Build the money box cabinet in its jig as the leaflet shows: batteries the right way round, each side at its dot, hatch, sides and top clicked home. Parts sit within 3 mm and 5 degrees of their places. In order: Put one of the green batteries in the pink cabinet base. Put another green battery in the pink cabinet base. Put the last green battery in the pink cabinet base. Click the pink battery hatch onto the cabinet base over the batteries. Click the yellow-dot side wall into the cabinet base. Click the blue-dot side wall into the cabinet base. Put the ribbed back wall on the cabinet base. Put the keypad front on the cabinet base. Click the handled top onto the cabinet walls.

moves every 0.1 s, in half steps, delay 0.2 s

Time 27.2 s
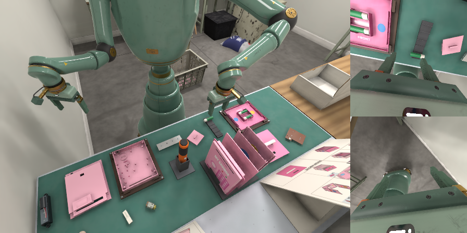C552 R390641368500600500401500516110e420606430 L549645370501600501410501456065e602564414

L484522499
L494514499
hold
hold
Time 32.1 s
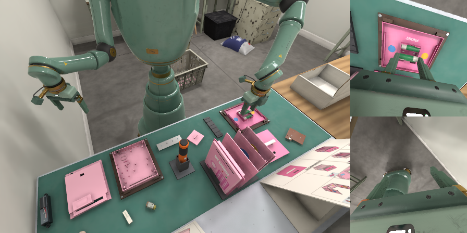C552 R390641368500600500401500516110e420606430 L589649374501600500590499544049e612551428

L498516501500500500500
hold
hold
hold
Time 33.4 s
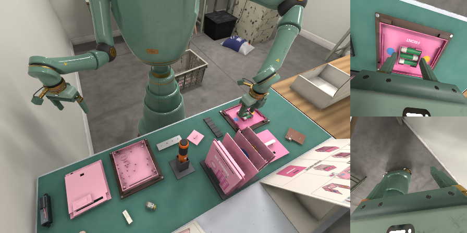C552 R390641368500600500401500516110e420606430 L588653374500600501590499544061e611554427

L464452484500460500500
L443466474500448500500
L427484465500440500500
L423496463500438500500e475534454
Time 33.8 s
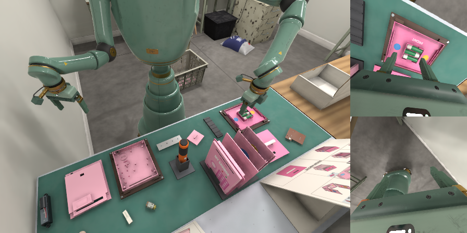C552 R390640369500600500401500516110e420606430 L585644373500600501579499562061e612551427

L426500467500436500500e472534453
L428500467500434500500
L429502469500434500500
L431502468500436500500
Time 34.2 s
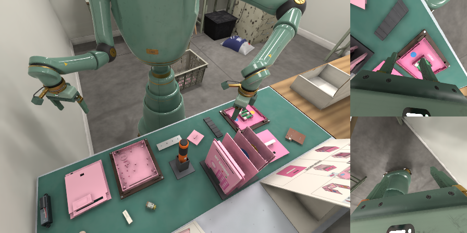C552 R390641368500600500401500516110e420607430 L569642365500600500544499590061e607557419

L431502468500436500500
L429502469500434500500
L429500469500434500500
L428500467500436500500
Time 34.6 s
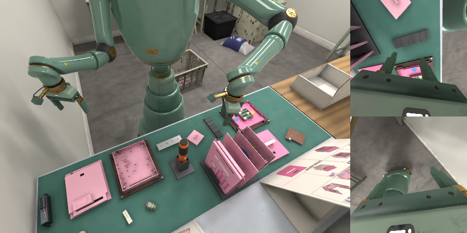C552 R390640368500600500401500516110e420607430 L555643358500600501498499600061e599565409

L426502467500436500500
L424504465499440498500
L428508467499446498500
L443518474498456501500
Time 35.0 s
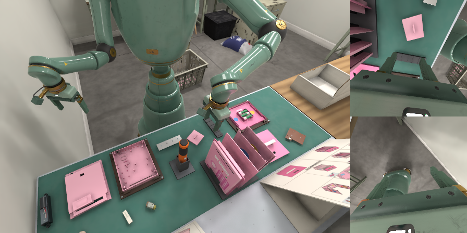C552 R390640368500600500401500516110e420607430 L539643351500600501452499588061e589570400

L461530483498466501500
L480532492500476500500
L491526497500484500500
L497514500
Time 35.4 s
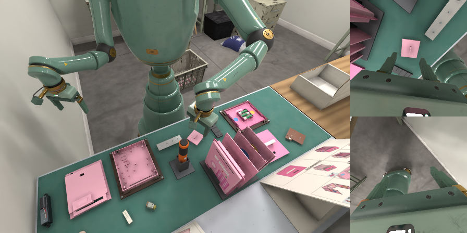C552 R390641368500600500401500516110e420607430 L527647345501600501426500567061e577575393

hold
L501500502
hold
hold
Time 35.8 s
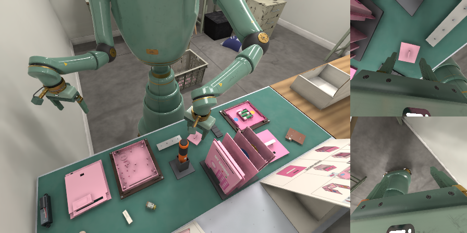C552 R390641368500600500401500516110e420607430 L526651344501600501421500562061e575576393

hold
L500514500498500501464
L500530500
L500534503
L500526503
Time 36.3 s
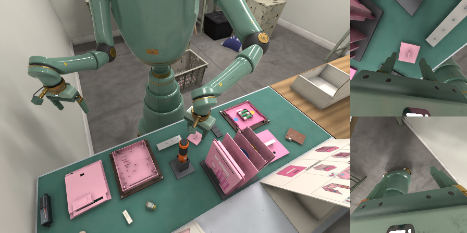C552 R390641368500600500401500516110e420607430 L526652344500600501422500562059e575577393

L500514503
hold
hold
hold
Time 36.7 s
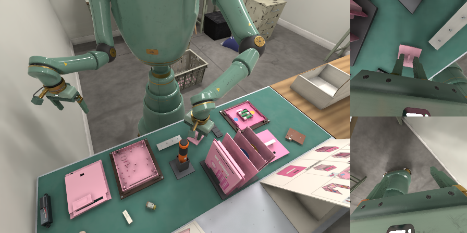C552 R390641368500600500401500516110e420607430 L526658345500600500422500562025e573580394

L500500500500500500476
hold
hold
hold
L500486500
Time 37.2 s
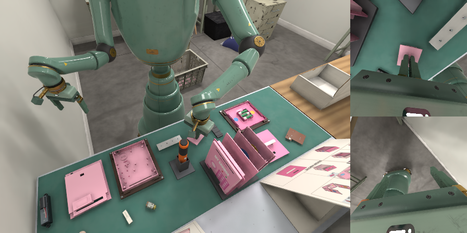C552 R390641368500600500401500516110e420607430 L526658345500600500422500562004e573580394

L500464500
L507444503
L514434510500502500500
L534440518500506500500
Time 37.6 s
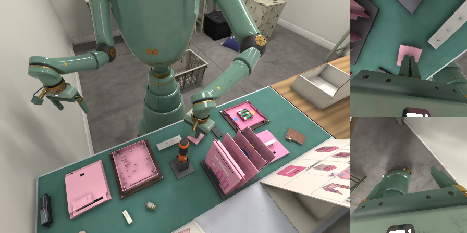C552 R390641368500600500401500516110e420607430 L526655345500600500421500562004e575578394

L558456528500512500500
L577476537502516499500
L591490544502520499500
L595498546502522499500
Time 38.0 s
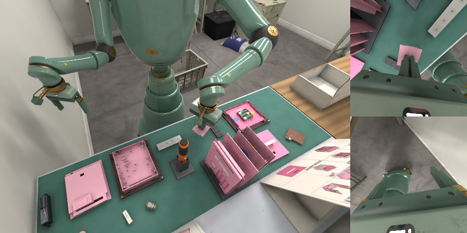C552 R390641368500600500401500516110e420607430 L533643348500600499424501565004e584572397

L598500546503524500500
L598500546501524502500
L598500546500524500500
L595500546502522499500
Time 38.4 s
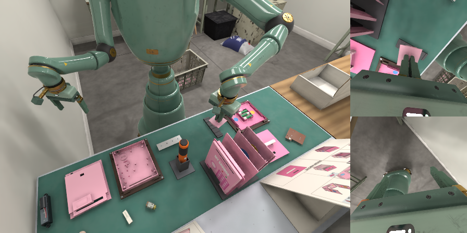C552 R390641368500600500401500516110e420607430 L552642357500600500436500577004e599565408

L593500542502520499500
L586500540500518500500
L577504537500514500500
L564510533500510500500
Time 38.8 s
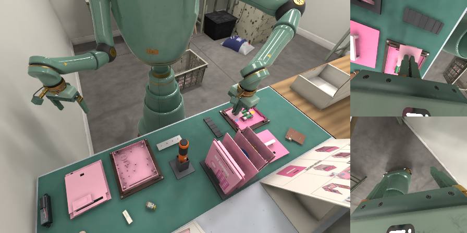C552 R390641368500600500401500516110e420607430 L573642367500600501449500586004e609556421

L549518525
L533524516
L518526509
L507518503
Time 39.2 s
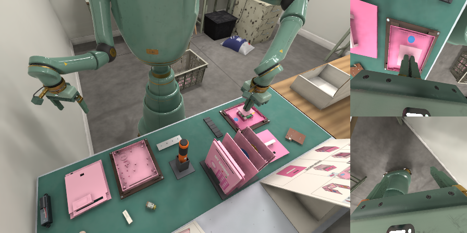C552 R390640369500600500401500516110e420607430 L586644374500600500456500590004e612549428

L501508502500500497500
hold
hold
hold
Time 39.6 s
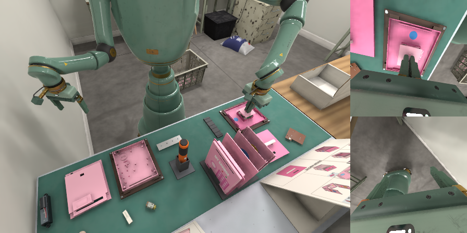C552 R390641368500600500401500516110e420607430 L589648375501600501456500590004e612551428

hold
L500502500
L498506501
L498510501
L498512501
L500512500
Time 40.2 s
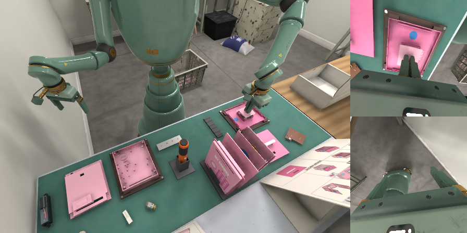C552 R390641368500600500401500516110e420607430 L589649375501600501456500590004e612551428

L500510500
L500510500
L500510500
L498512501
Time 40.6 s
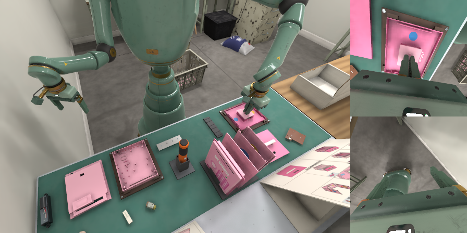C552 R390641368500600500401500516110e420607430 L589651375501600501456500590004e611553427

hold
L498508501
hold
hold
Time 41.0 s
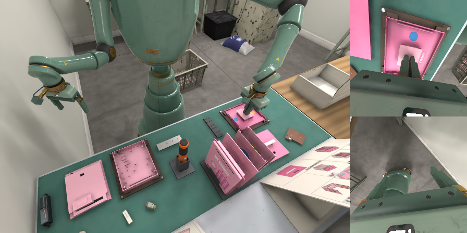C552 R390641369500600500401500516110e420607430 L589653375501600500456500590004e611553427

L498504501500500500520
L498502501
L500498500
L498496501
L498494501
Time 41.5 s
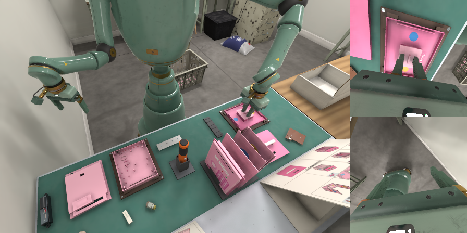C552 R390641368500600500401500516110e420607430 L589653375501600500456500590024e611553427

L500492500
L500478500
L500460500
L502436499
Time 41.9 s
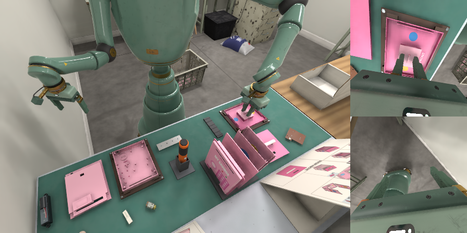C552 R390641368500600500401500516110e420607430 L588651375501600500456500590024e611553427

L499418496501496502500
L498402490500480503500
L496396483498460504500
L491396472498446504500
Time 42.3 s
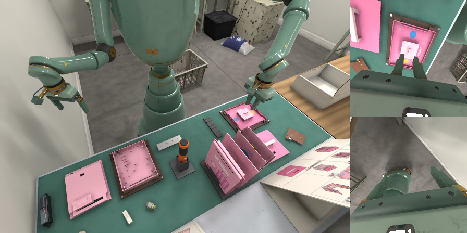C552 R390641368500600500401500516110e420607430 L588637374500600500453500588024e613546430

L488400462498440504500
L483412448498436504500
L481426438496434505500
L477444426495434503500
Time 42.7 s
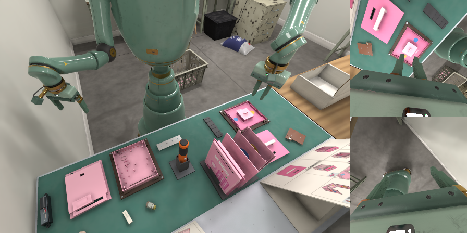C552 R390641369500600500401500516110e420607430 L587616367499600497423501564024e614540433

L476460419494436502500e477536438
L473476412494436502500e469534427
L472486407494436502500e461536423
L471496403494436499500
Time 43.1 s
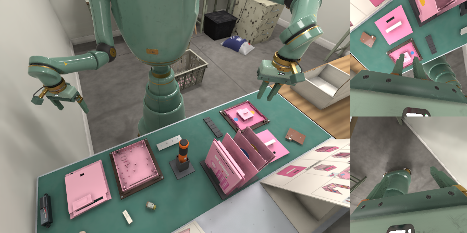C552 R390640368500600500401500516110e420606430 L582605352499600493402500522024e611546424

L471500399493436497500
L468504395493440497500
L469508400493450497500
L473522416496468498500
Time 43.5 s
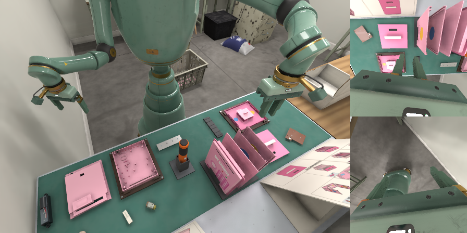C552 R390640368500600500401500516110e420607430 L576604331503599490403500475024e601553406

L481536438497484500500
L490556465
L496570488
L500570500
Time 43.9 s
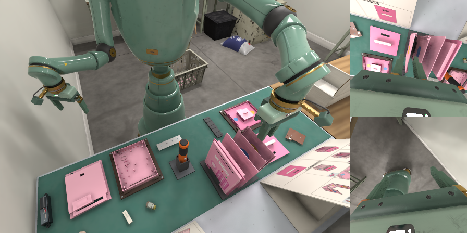C552 R390641368500600500401500516110e420607430 L571610314506599489410501456024e586557391

L500558500
L501544502
L501532502
L501516502
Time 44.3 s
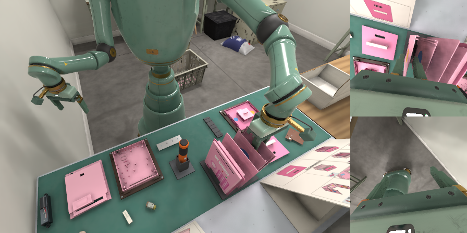C552 R390641368500600500401500516110e420607430 L571623314506599489410501456024e583562390

hold
hold
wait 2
L498500501499500498476
hold
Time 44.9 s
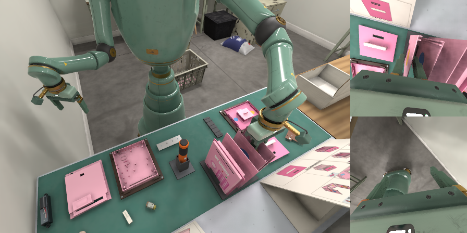C552 R390641368500600500401500516110e420607430 L571626314506599488410500456024e582564391

L500498500500500500500
hold
L500486500
L498462501
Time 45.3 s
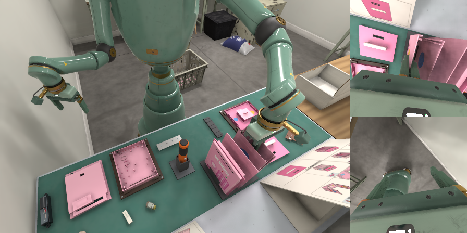C552 R390641368500600500401500516110e420607430 L571626314507599488410501456002e582564391

L501438504
L503424508
L512426521
L523442543
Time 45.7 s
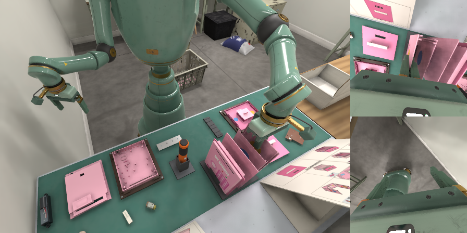C552 R390641368500600500401500516110e420607430 L571620314507599488410501456002e584561391

L535464568
L545484588
L550494599
L552500603
